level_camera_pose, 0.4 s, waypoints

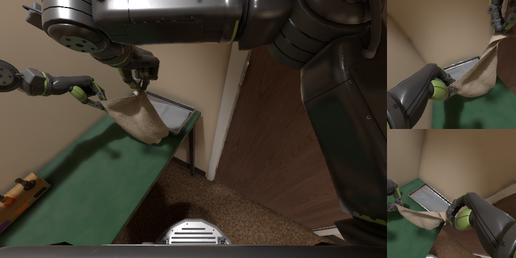R -145 258 340, -11 99 4, 32 -1 95, 0, tips 16 46 121, 24 55 124, 6 58 123, -10 43 56, -22 42 51. L -300 356 379, 34 94 -1, -36 12 -93, 0, tips 15 -40 124, 25 -51 126, 6 -51 125, -10 -43 56, -22 -42 51. Base. Head 0 52. Camera 554, 0 79 62, 100 0 0
R464565335489599504532499595000t500500500i500500500m500500500r500500500l500500500 L425589345534594499464512407000t500500500i500500500m500500500r500500500l500500500 B500500500 E500500

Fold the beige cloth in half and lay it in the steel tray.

R464565334488599504531500595000t500504499i499498499m500498499r500499501l501499501 L422581348520598497449508414000t501489495i497508497m499506497 E499500
